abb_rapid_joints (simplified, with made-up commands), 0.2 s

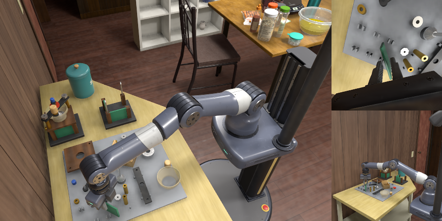R joints -16 74 20 0 85 60, 713 183 76, 0 0 -100, -70 -71 0, 21. Torso joints 590. Base. Camera 645 656 977, -22 -67 -71, -95 33 -1
MoveAbsJ [-15.6,74.5,19.9,0.1,85.5,60.3], v10, fine, tool0;
g_MoveTo 21.4;
Set_torso [590.4];
Set_base [0.0,0.0,0.0];

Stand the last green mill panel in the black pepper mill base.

MoveAbsJ [-15.6,74.9,20.5,0.1,84.5,60.3], v50, fine, tool0;
